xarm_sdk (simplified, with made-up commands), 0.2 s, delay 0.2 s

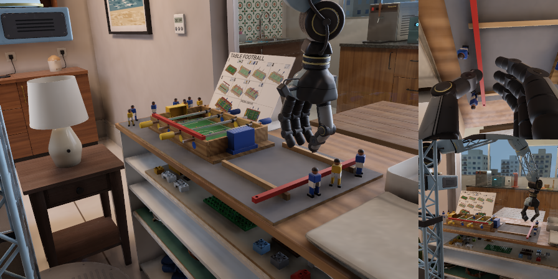R 639 -495 128, -1 9 -100, 3 100 9, 21, tips 0 -23 176, 30 22 178, 0 21 178, -30 22 178. Base. Camera 53 -1098 420, 44 84 -32, 88 -48 -6
arm.set_servo_cartesian([638.9, -494.5, 128.1, 174.9, -0.5, 178.1])
arm.set_gripper_position(118)
arm.move_thumb(0.0, -23.4, 176.1)
arm.move_index(30.3, 21.7, 178.0)
arm.move_middle(0.0, 21.1, 178.2)
arm.move_ring(-30.3, 21.8, 177.8)
base.move(0.0, 0.0, 0.0)

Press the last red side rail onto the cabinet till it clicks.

arm.set_servo_cartesian([645.0, -510.2, 72.8, 175.1, -0.4, 183.9])
arm.set_gripper_position(116)
arm.move_thumb(0.0, -23.3, 176.2)
arm.move_index(30.3, 21.8, 177.9)
arm.move_middle(0.0, 21.0, 178.2)
arm.move_ring(-30.3, 21.5, 177.8)
